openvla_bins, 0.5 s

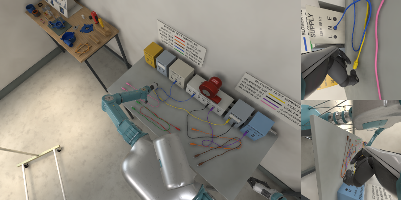R 630 471 1060, 29 -25 92, -94 -26 22, 13, tips 17 27 106, 18 66 108, 7 44 74. L 3 -120 1532, -21 -20 96, -89 44 -10, 13, tips 18 -27 107, 18 -66 108, 7 -44 74. Base. Camera 1358, -11 -41 -91

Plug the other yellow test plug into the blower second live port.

128 128 128 128 128 128 35 128 128 128 128 128 128 128 128 128 131 134 138 128 128 130 32 128 126 128 128 130 128 128 128 128 128 128 128
